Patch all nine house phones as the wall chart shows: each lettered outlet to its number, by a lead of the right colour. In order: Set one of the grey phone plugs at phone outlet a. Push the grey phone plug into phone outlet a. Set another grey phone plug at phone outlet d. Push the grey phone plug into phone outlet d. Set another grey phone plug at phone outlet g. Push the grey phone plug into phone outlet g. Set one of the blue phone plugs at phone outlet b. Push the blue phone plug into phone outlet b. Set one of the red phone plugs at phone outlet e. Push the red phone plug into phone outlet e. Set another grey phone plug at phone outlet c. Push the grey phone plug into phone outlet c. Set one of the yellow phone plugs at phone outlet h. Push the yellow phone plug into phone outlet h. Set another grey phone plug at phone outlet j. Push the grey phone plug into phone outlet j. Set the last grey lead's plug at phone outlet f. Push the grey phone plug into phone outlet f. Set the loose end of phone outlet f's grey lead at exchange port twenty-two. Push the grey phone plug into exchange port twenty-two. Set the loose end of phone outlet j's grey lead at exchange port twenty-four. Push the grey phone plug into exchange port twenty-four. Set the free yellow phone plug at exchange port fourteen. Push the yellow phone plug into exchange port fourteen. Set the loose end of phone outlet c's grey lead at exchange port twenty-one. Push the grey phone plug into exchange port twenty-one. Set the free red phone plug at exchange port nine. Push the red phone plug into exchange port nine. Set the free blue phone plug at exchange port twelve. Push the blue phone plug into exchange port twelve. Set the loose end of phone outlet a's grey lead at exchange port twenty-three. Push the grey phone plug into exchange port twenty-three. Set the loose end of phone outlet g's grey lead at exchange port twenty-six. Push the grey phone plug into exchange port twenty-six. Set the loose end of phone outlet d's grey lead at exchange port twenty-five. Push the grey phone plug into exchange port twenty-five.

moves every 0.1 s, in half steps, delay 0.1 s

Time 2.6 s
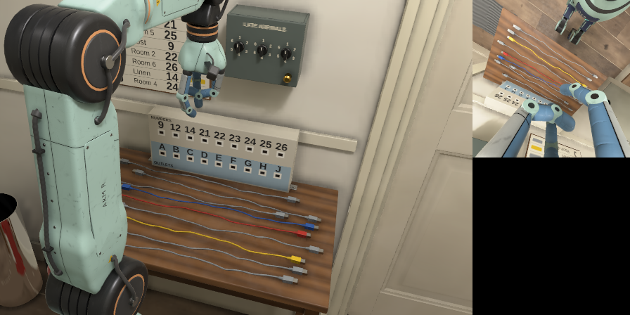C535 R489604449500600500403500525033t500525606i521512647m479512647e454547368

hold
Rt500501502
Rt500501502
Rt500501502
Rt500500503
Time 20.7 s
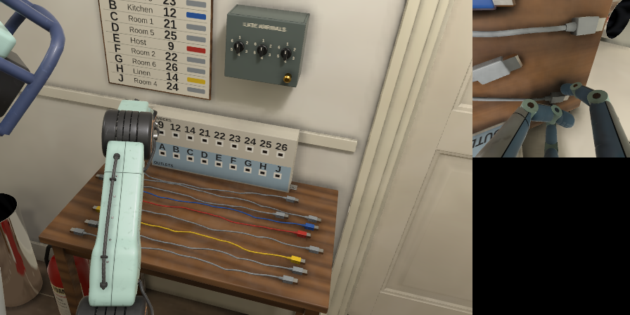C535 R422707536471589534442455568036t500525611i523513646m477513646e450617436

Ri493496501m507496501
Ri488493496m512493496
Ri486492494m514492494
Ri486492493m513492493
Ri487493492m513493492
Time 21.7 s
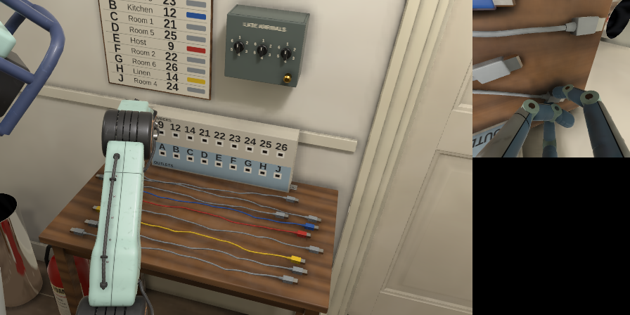C535 R422707536471589534442455568018t500525609i513504643m487503642e450617436

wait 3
R498482482501508501500
R497462462501518501500
R503450449500530500500
R510452447500542500500
R522458452501548501500
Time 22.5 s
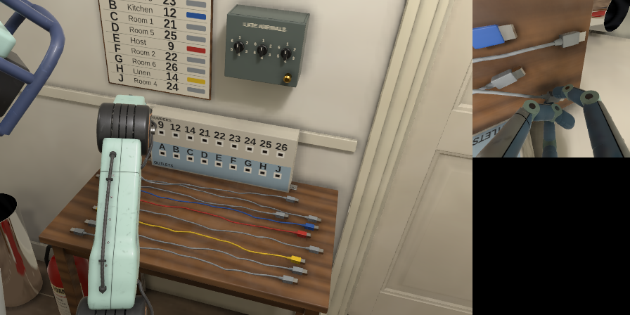C535 R422701530475589538452454575018t500525609i513504643m487503642e450608428

R532468462500550500500
R540480474500550500500
R544488481500550500500
R550492486500550500500
R553494492500550500500
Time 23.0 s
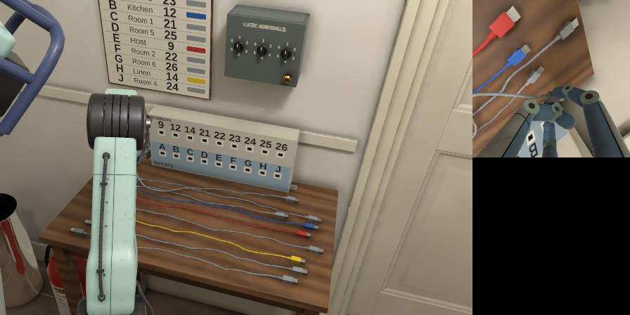C535 R432693520494588547491453588018t500525609i513504643m487503642e451597415

R560498503500548500500
R560502514500542500500
R547508529501528499500
R527512535501512499500
R513508525500504500500
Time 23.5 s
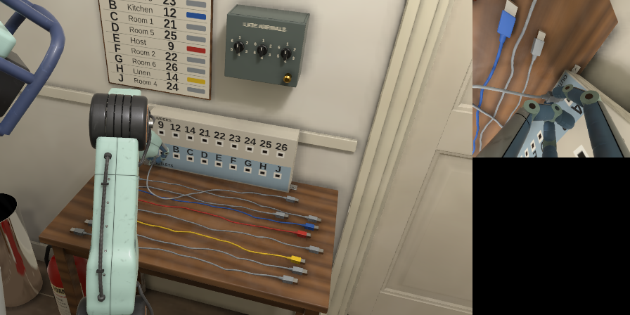C535 R447693522512588546525452584018t500525609i513504643m487503642e452598417

hold
hold
hold
hold
hold
R499500507501502499500
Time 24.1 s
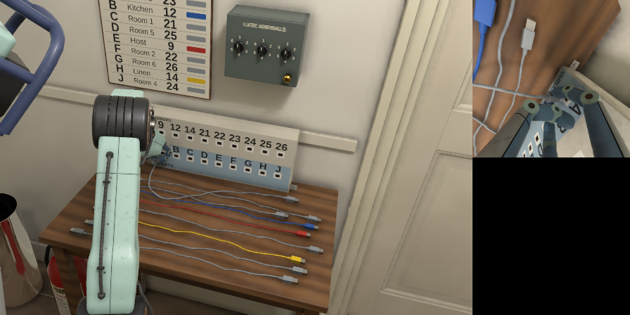C535 R449694525513588546527452584018t500525609i513504643m487503642e452600419

R501500514500504497500
R501500517499504499500
R502502515
R505500515
R505500515
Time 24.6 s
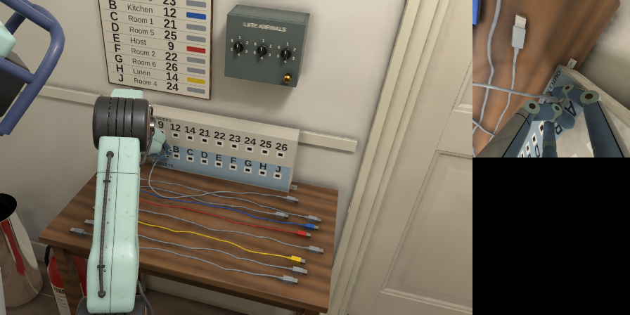C535 R449694528515588545528452583018t500525609i513503642m487502642e452602422

R503502508
R500502500
hold
hold
Ri504503499m495503499
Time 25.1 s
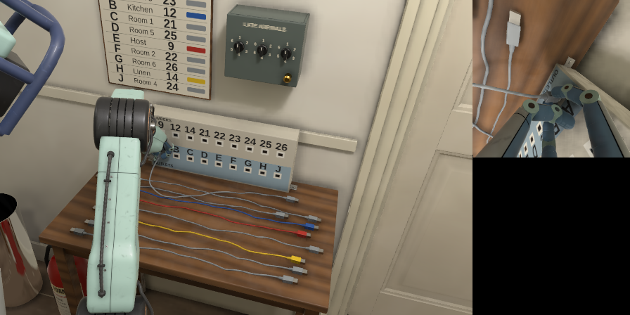C535 R450694530515588546528452583018t500525609i513502642m487501641e452603423

Rt500500501i506505499m494505499
Rm495505499
Rt500500498i506505499m494505499
Rt500500497i506506503m494506504
Ri502504504m499504504
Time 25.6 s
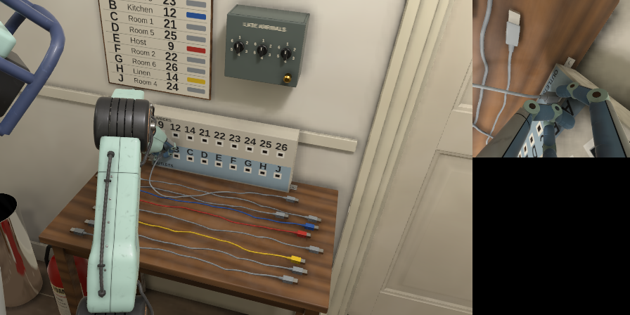C535 R450694530515588546528452583028t500525609i519507640m480507640e452603423

Ri498501503m503502503
Ri495500502m502501503
Rt500500501i494501502
Ri500502503
Rt500500502i503502502
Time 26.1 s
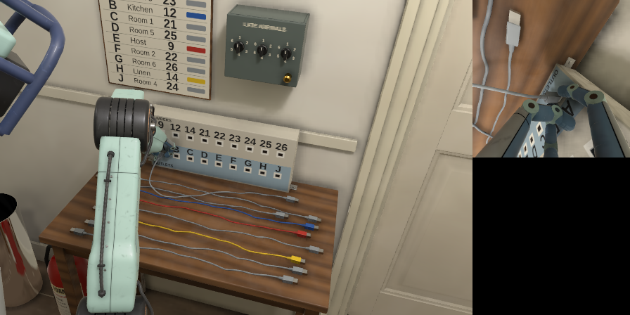C535 R450694530515588546528452583029t500525608i517510646m480511646e452603423

Rt500500502i506503501
R500500497t500500502i508503500
R495500479t500500502i508503500
R488502462i505502499
R491500471i498499500
Ri495498500m500501501
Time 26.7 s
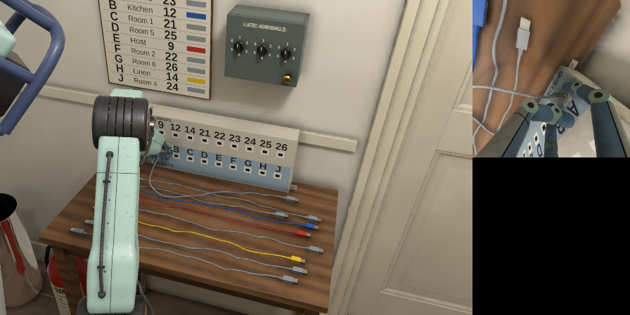C535 R448694526515588546528452583036t500526611i526513646m480511646e452601420

Ri494498500
R500500500i496499500
Ri492497501m507496501
Ri493497501
Ri493496501m507496501
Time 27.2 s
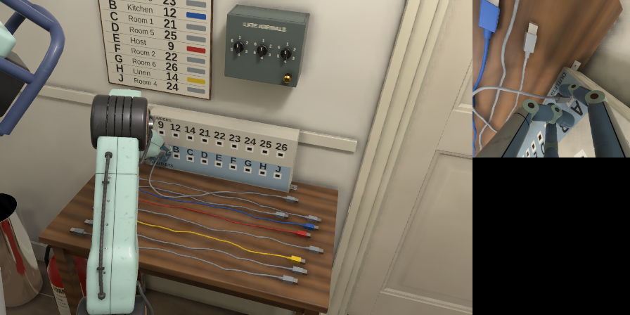C535 R448694524515588546528452583030t500526611i519511647m481511647e452600419

Ri492495499m508496499
hold
Ri492496498m508496498
Ri490496497m509496497
Ri489497496m510496495
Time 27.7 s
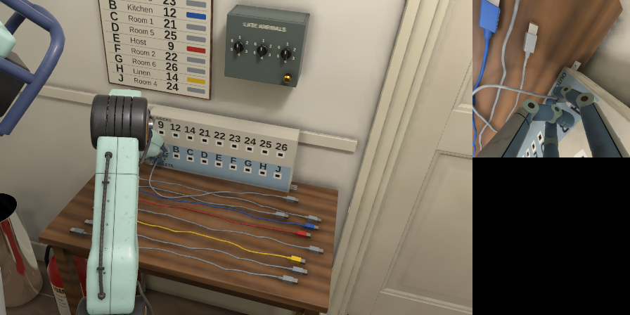C535 R448694524515588546528452583017t500525611i511505647m489505648e452600419

Ri487498495m512497494
Ri486499493m512498494
Ri486501493m512500494
hold
hold
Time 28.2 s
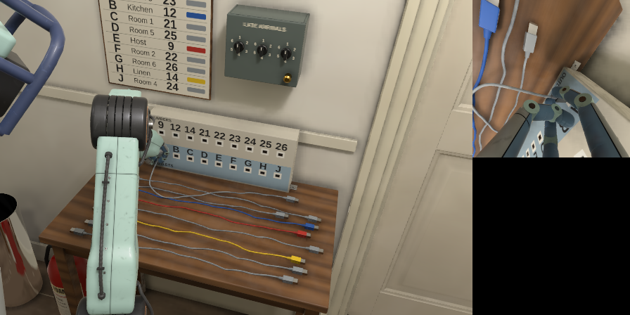C535 R448694524515588546528452583016t500525611i510504648m489505648e452600419

R500500503
R503500506
R505500510
R504500514
R504498514
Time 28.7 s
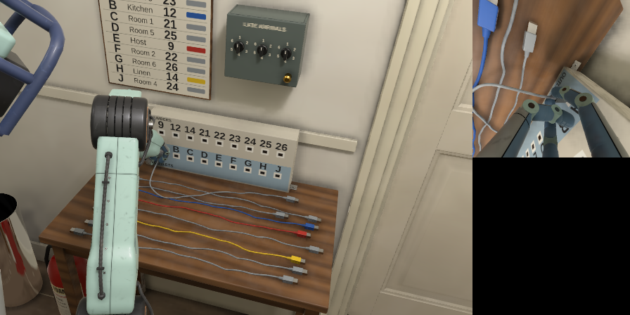C535 R448694525515588545528452583016t500526611i510502646m488503647e452601420

R505498515
R506498514t500500497i498508501m506507499
R506498511i498513502m509509499
R501500511i500514503m509509499
R496502513i500514503m510508499
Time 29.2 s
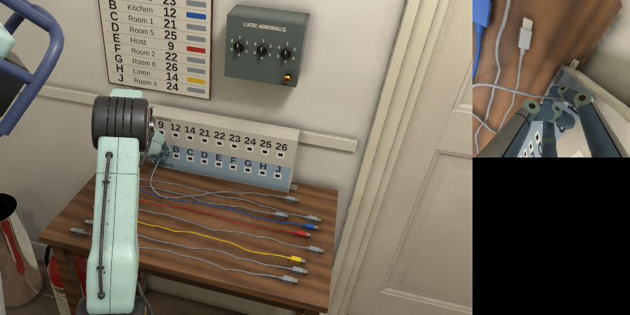C535 R449694526515588545528452583016t500526609i510500646m488501646e452601420

R498504514i500514503m510508499
R502506510t500500501i498513502m510508498
R503504503
R501502499
R500500500
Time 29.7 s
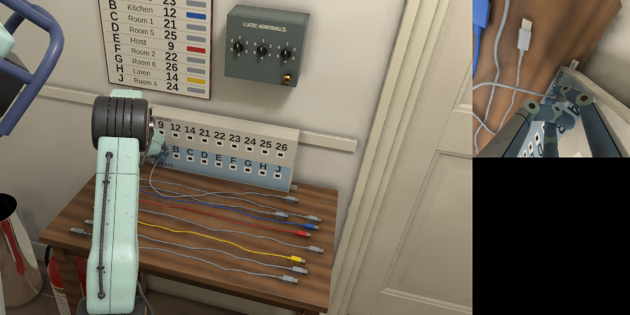C535 R449694526515588545528452583016t500525609i512505648m491504647e452601421

hold
hold
hold
Rt500500499i507504500m493504500
Ri507504499
Rt500499500m494504499
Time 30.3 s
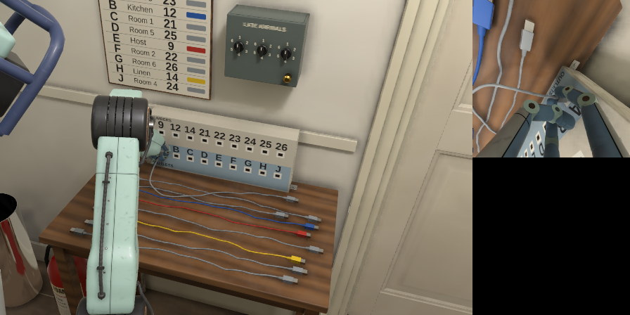C535 R449694526515588546528452583021t500526608i515508648m489507647e452601420

Rt500500501i506503500m495506499
Rt500500502i502501501m493506500
Rt500500502m495503501
Rt500500502i500500499m497500501
Rt500500501m499499500
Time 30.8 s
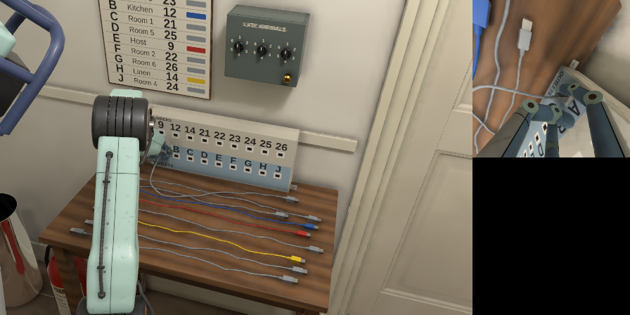C535 R449694526515588546528452583033t500525611i520512648m479513647e452601420

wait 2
Ri501501500
hold
R499496499
R497480492500496500500
R496462483500488500500
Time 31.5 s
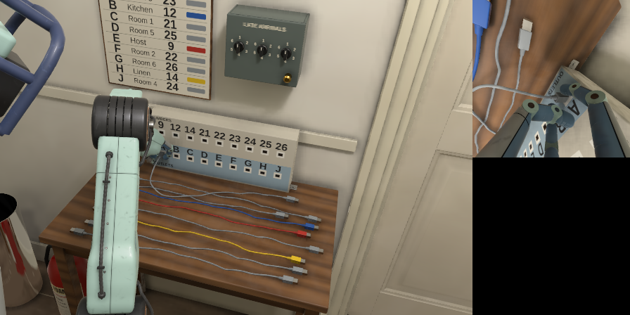C535 R448693526515588546528452583033t500526611i521512647m479513647e452601420

R496460480500472500500
R496470483499458501500
R492484488499452501500
R488492492500450500500
R487502494499448499500
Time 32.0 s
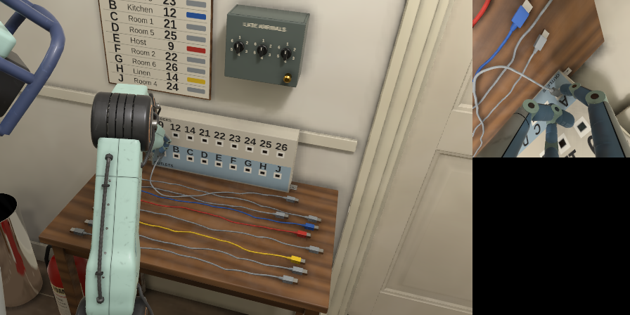C535 R446685521499588548499452588033t500525611i521513647m479513647e455595413

R487508496499448499500
R487514499499450501500
R489516501499450501500
R489516503500450500500
R490518505500448500500
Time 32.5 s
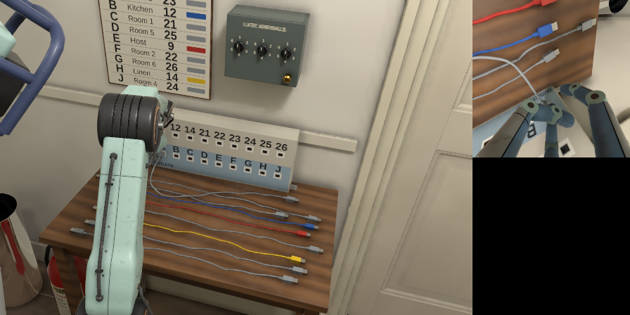C535 R442688521478588541458453578033t500525611i521513647m479513647e457597415

R488520505499448499500
R486522506499450499500
R482526505500458500500
R478530504500468500500
R485520502500484500500
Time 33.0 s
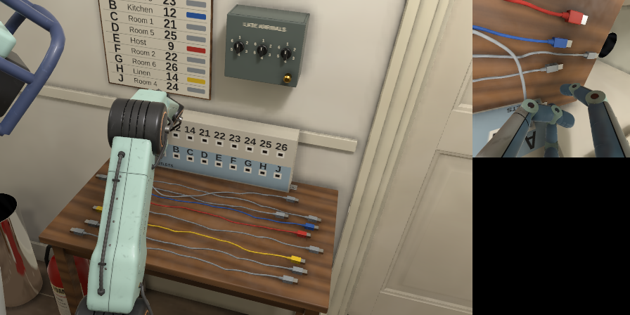C535 R438695522463589527429454553034t500526611i521513647m479513647e459604424

hold
hold
hold
R498510493500482500500
R496518486500464500500
R496522486500458500500
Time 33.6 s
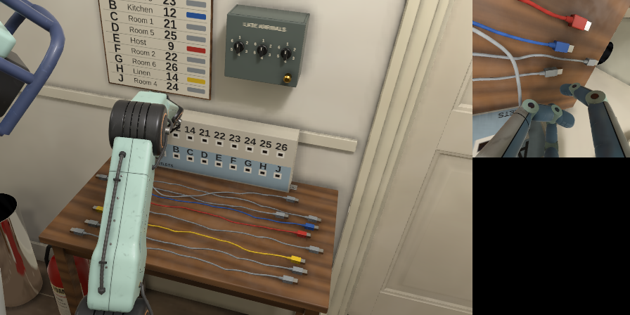C535 R436697521461589523424454546034t500526611i521513647m479513647e459607427

R495522488500456500500
R497522489501456501500
R498526490501460501500
R498528493500476500500
R498528496500490500500
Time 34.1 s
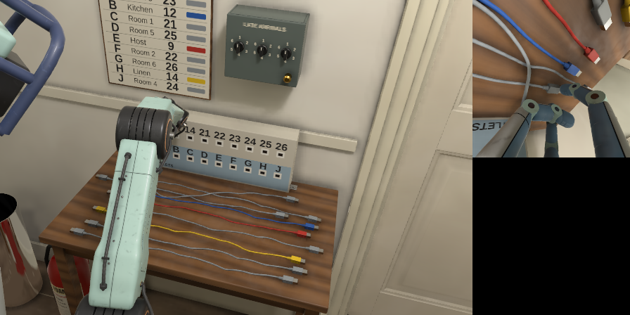C535 R435703517455589507412454512033t500525611i521513647m479513647e460613433

R499518499
hold
hold
hold
Ri492495499m507495500
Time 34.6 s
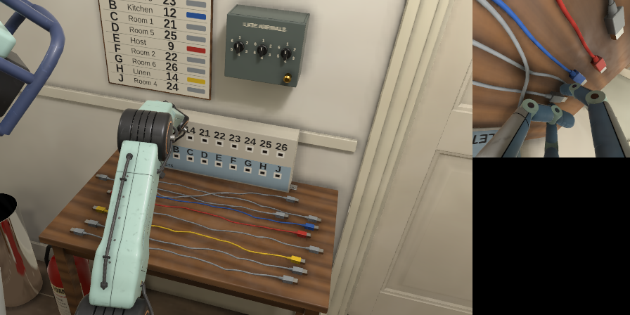C535 R434707517454589505412454509034t500526611i521513647m479513647e460615435

Ri487492494m514491493
Ri486492493m514491493
Ri487492492m513492492
Ri486495492m514494492
Ri484497492m515496492
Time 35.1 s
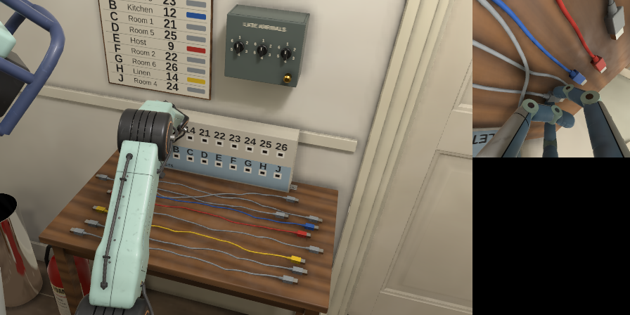C535 R434707517454589505412454509019t500526611i513504643m487504643e460615435

Ri485499492m515498492
hold
Rt500500499
Rt500500498
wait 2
R506474497500508500500
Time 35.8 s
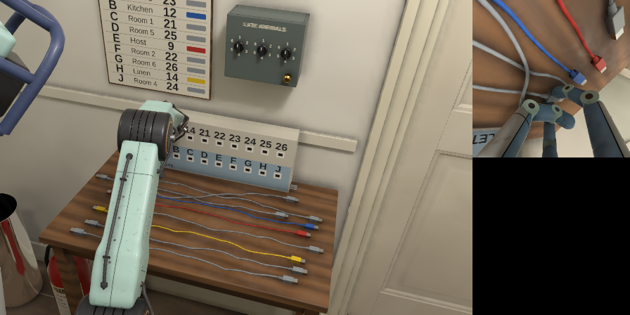C535 R434707517454589505412454509018t500526609i513503642m487503643e460615435

R512444492499520501500
R522430488499536501500
R530432487499546501500
R540442485499552501500
R547456486500554500500
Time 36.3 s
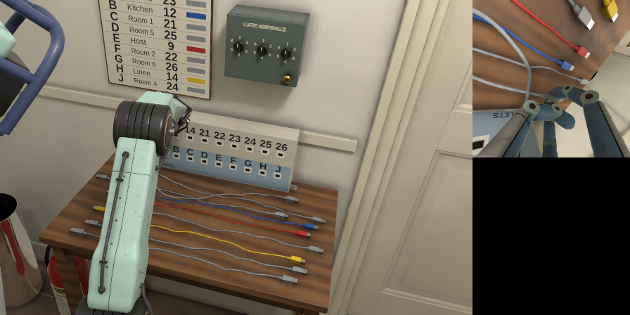C535 R439694515456588515417453530018t500526609i513503642m487503643e461605425

R552472487500552500500
R552484487501552501500
R552492487501552501500
R552494487500552500500
R552496490500554500500
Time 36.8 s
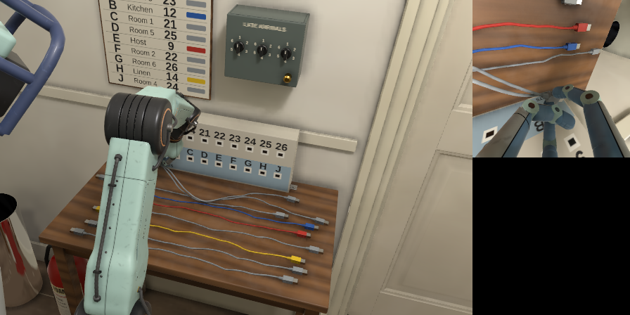C535 R453687512467587536442452566018t500526609i513503642m487503643e462595411

R551498492501554501500
R551498492501552501500
R552496493500552500500
R555498496501552499500
R557504500501554499500
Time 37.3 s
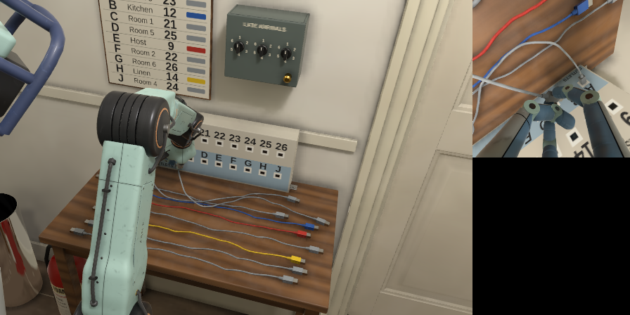C535 R469686509490587549486450586018t500526609i513503642m487503643e462590403

R559516513501552501500
R555528525501546501500
R540536533501532499500
R519536533500516497500
R505522521
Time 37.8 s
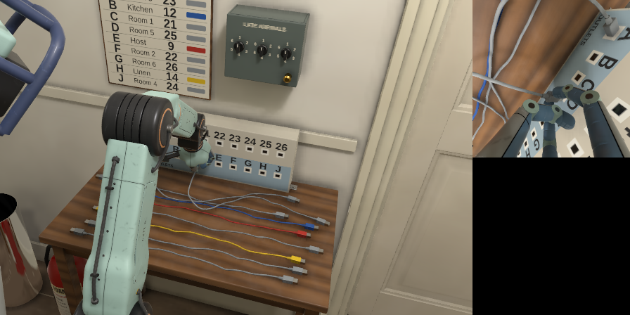C535 R483691514509586550519449584018t500526609i513503642m487503643e463593408

R502508507
hold
hold
hold
hold
